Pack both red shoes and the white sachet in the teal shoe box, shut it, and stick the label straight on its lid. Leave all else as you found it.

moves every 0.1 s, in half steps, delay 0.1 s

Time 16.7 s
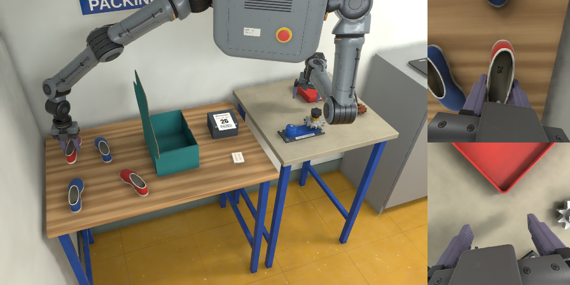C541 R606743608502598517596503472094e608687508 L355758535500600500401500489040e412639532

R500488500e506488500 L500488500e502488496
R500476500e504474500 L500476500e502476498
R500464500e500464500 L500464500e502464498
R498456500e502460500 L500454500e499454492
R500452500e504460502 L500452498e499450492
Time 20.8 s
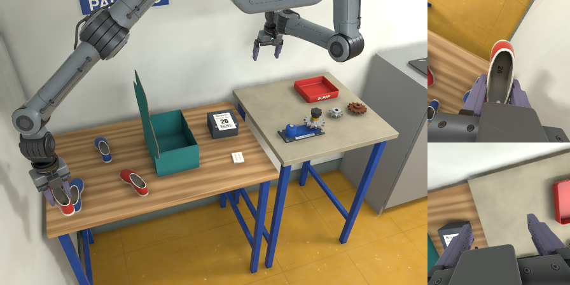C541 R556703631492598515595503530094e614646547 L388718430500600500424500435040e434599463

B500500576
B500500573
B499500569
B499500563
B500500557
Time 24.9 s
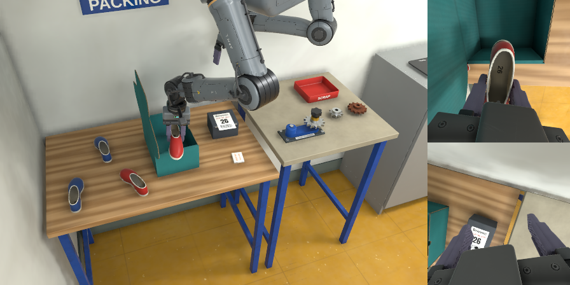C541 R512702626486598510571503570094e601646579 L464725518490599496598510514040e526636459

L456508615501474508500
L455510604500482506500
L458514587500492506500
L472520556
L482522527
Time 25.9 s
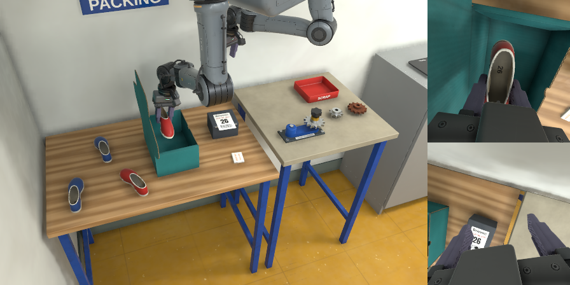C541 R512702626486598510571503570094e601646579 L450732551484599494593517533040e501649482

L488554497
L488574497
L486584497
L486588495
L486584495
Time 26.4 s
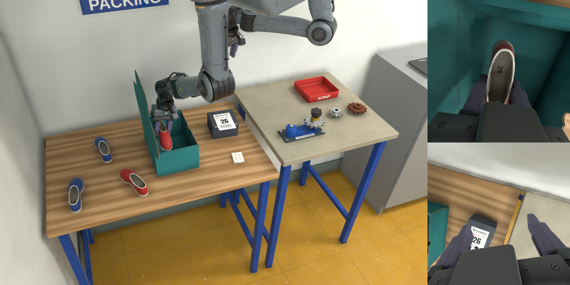C541 R512702626486598510571503570094e601646579 L446750549484599494593517533040e502650490

L488570495
L492552497
L494538498
L496530498500498500515
L496516498
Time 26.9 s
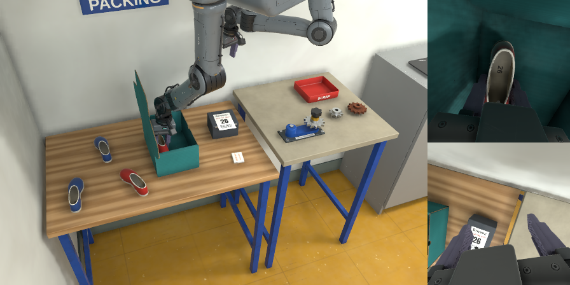C541 R512702626486598510571503570094e601646579 L444766549484599494593517533040e495650501

L498504500
hold
hold
hold
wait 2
L502482500
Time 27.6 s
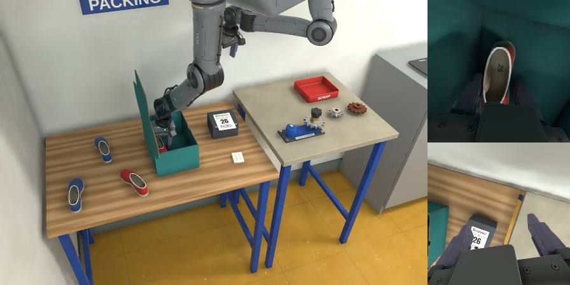C541 R512702626486598510571503570094e601646579 L443767549484599494593517534055e494650503

L506460502
L512436501
L514416505e539500453
L514404505e531498452
L518400505500502500513e518496447
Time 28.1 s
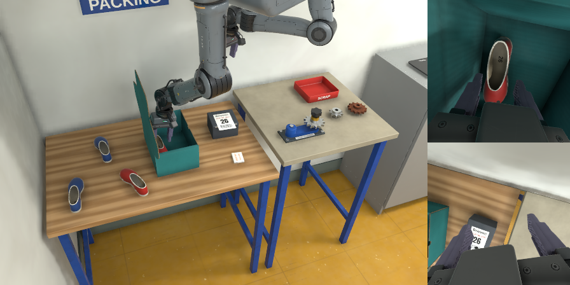C541 R512703626486598510571503570094e601646579 L446754549484599494592517534055e501650494

L528402494500510500500
L537408481504520500500
L547414460508532499500
L556416444512542499500
L555418432516548501500
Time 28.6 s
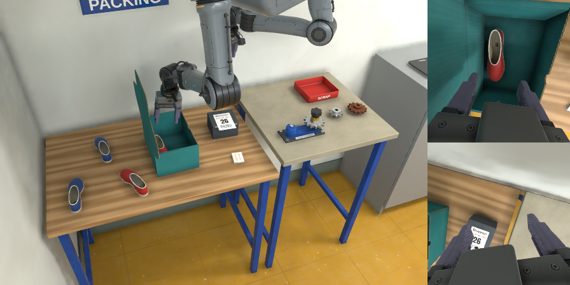C541 R512702626486598510571503570094e601646579 L454727546483599500597516521068e508646473

L545420429520550505500e642424436
L529432432519546507500e649426481
L518446439515540509500e621438513
L510450443513540509500e584454518
L503450436513546513500e531464480
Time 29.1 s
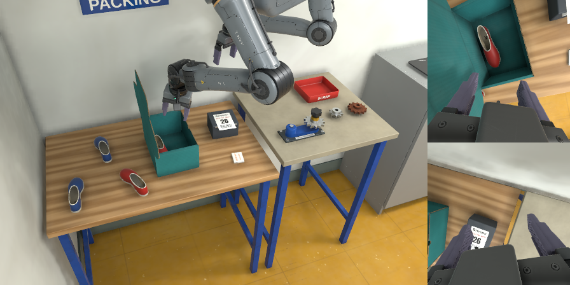C541 R512702626486598510571503570094e601647579 L465708528484596523596521481068e540629461

L495448426513554517500e483464427
L482448421511564519500e446460396
L462454423508572524500e424458391
L443466430500578526500e407468406
L427484439490578527500
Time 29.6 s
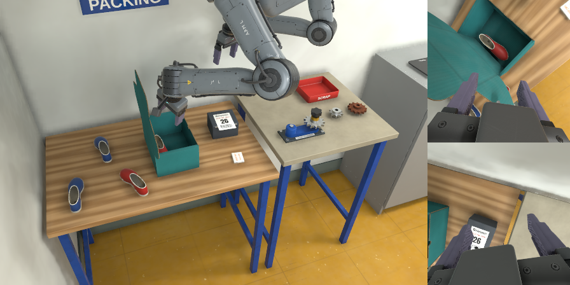C541 R512702626486598510571503570094e601647579 L461694508485590540567539437068e536617442

L418502452484576527500
L417520466478574524500
L422538478471572520500
L425554487469570516500
L434570499467568512500
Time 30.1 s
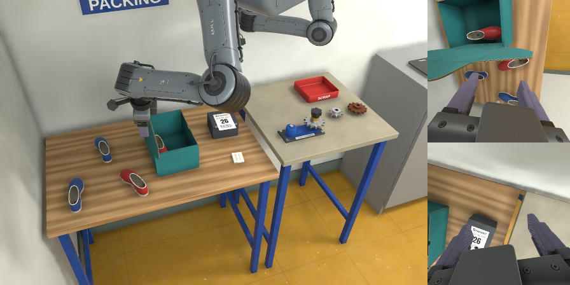C541 R512702626486598510571503570094e601646579 L441696496492594532498532405068e503616428

L440586506467566508500
L451600512468562504500
L465610513474558502500
L479612514480550499500
L491610513488540499500
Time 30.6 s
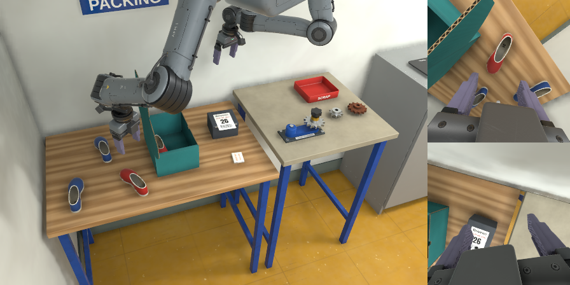C541 R512702626486598510571503570094e601646579 L425721497498600507440504420068e471623439

L497596510494528498500
L502572504498516500500e499528538
L502544500
L502520500
hold
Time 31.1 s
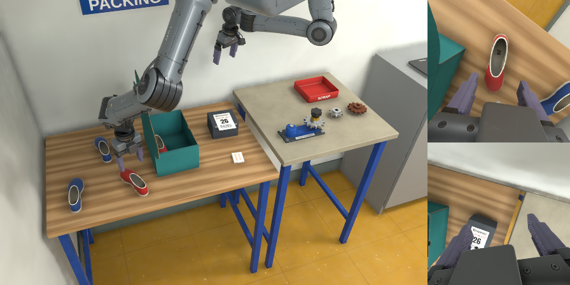C541 R512702626486598510571503570094e601646579 L424744499500600500424500436068e466631451

hold
hold
hold
L504520502500498500500
L506544504500496500500
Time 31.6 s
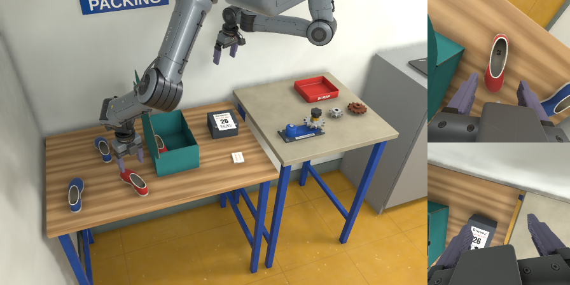C541 R512702626486598510571503570094e601646579 L424744499500600500424500435068e466631452

L506564506500496500500
L502574506500496500500
L502570504
L502558500500500500494
L500544498
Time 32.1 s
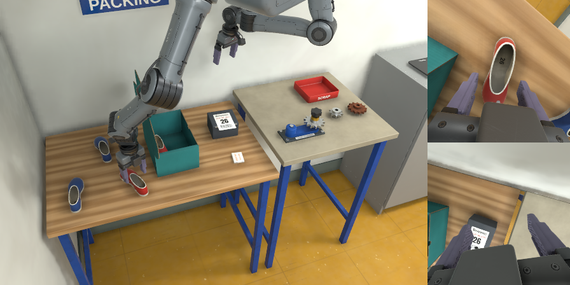C541 R512702626486598510571503570094e601646579 L425761500501600500426501433068e465637463

L498534500
L500520502500500502494
L500506500
L502500496498500500494
hold
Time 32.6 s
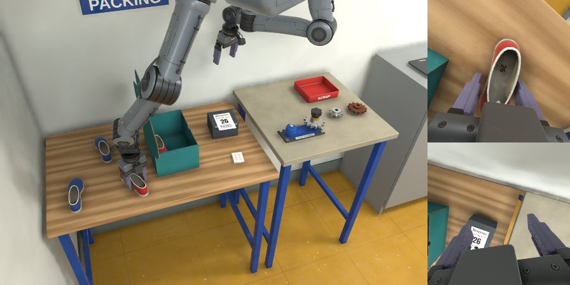C541 R512702626486598510571503570094e601646579 L425769500500600501426500433058e464640471

L500500502500500500494
hold
L500500500500500500494
hold
hold
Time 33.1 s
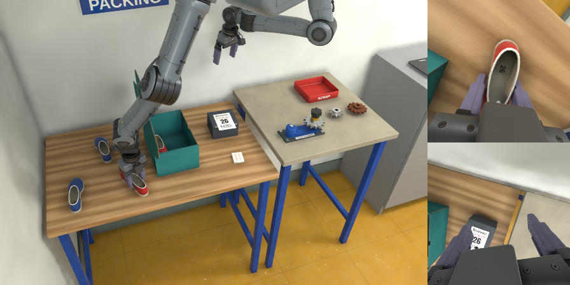C541 R512702626486598510571503570094e601646579 L425769500500600500426500433044e464640471

L500500500500500500494
hold
L500500500500500500494
hold
L500500500500500500504
L500496500
L500480500
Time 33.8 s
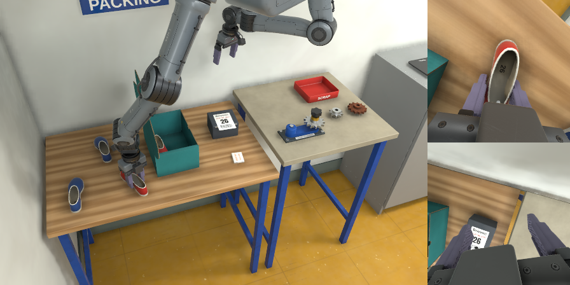C541 R512702626486598510571503570094e601646579 L425769500500600500426500433040e464640471

L500458498500498500500e513490455
L498434496500494500500e517482437
L501414492502490500500e517472427
L506402471504476498500e522462418
L516404447504462496500e532458413
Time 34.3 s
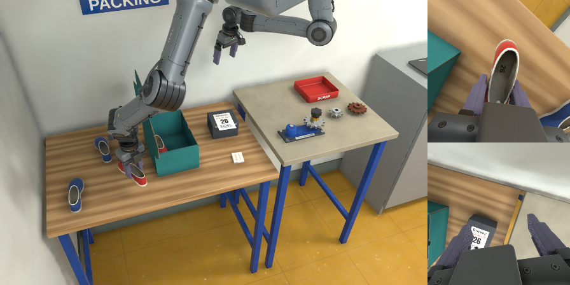C541 R512702626486598510571503570094e601646579 L425752498500600501430500428040e468636458

L533418423506450494500e546456414
L548436410507442489500e560454421
L565452407507434487500e575458432
L580464414507426485500e588464445
L597472433507420481500e600472463
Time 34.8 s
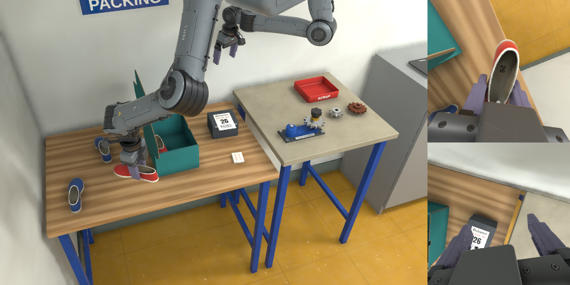C541 R512703626486598510571503570094e601646579 L438733477506600508477509403040e483623436

L605476454505418482500e607480478
L607480486499416482500e610490496
L605482516497416482500e611498516
L596482549493416484500e609508534
L586484574491418487500e602516549
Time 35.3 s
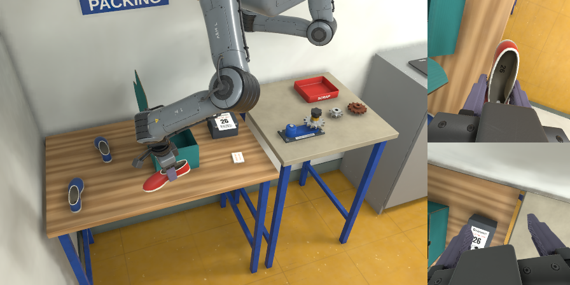C541 R512702626486598510571503570094e601646579 L467727472512598517554507416040e512619432

L567484597489422491500e591522564
L548484611487428493500e578528577
L527486620486434497500e562534586
L511490622486440499500e546532581
L495492623488446503500e516530559
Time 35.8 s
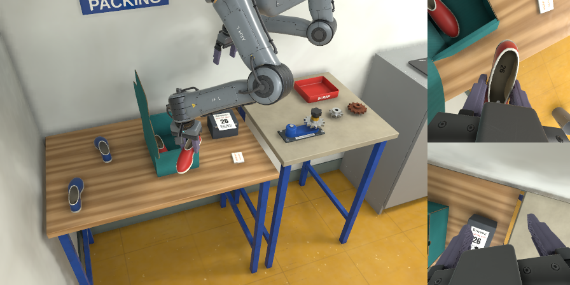C541 R512703626486598510571503570094e601646579 L480723501508599512596496471040e536625451

L483494624488450505500e472534528
L473498620488454505500
L462502615490456507500
L452506612491458509500
L446512606492462507500
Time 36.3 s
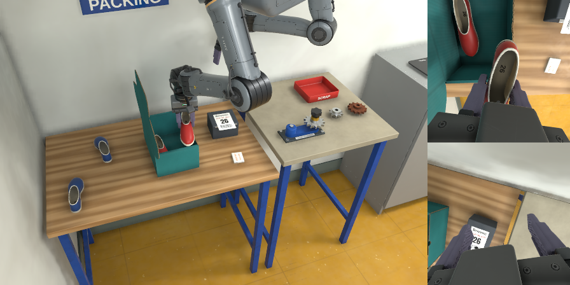C541 R512702626486598510571503570094e601646579 L473722534500600504599499517040e524637460

L443520594494472506500
L450526578494484506500
L465532547
L482534521
L496522506
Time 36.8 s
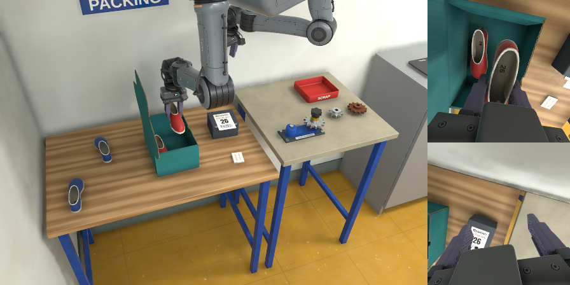C541 R512702626486598510571503570094e601646579 L460729554495600498594505535040e502648477

hold
L500500498
hold
hold
hold
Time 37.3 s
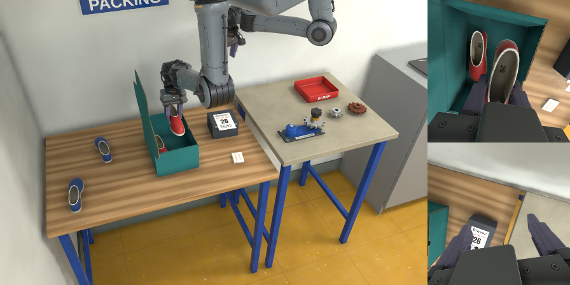C541 R512702626486598510571503570094e601646579 L460731555495600498594505534040e502648479

L500526498
L500556496500500498500
L500574498503500492500
L500584500507502483500
L504590500508502475500
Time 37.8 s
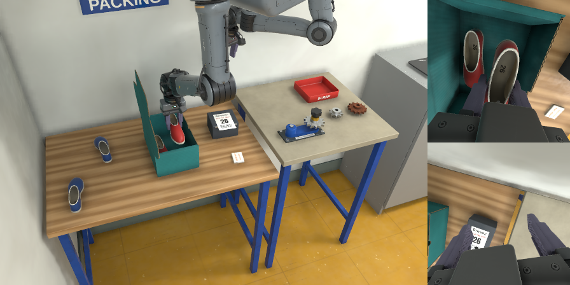C541 R512702626486598510571503570094e601646579 L459744554500600500594500534040e503649484

L508584501508500473500
L510566503507500481500
L508550503503500492500
L504540500
L500532500500500500514
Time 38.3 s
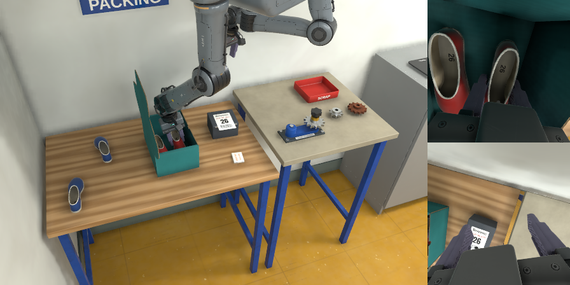C541 R512702626486598510571503570094e601646579 L462764555516599506593483533040e499650500

L498518498
hold
hold
hold
hold
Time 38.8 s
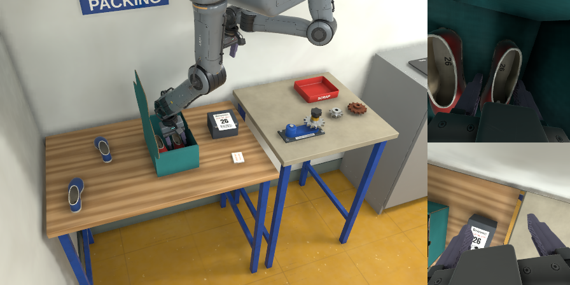C541 R512702626486598510571503570094e601646579 L461767554516599506593483533054e495650502

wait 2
L500480500
L498460500
L494438496497500508500
L490420497493500519500
L492406497492500525500
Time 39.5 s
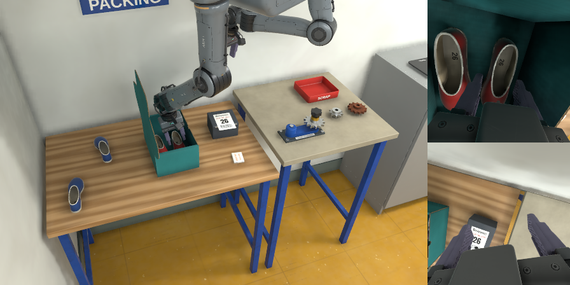C541 R512702626486598510571503570094e601646579 L460759554513599505593486533054e501650497

L496400498492500527512
L512404497495502518500
L529414492501502508500
L559434480506504502500
L586454468508508499500
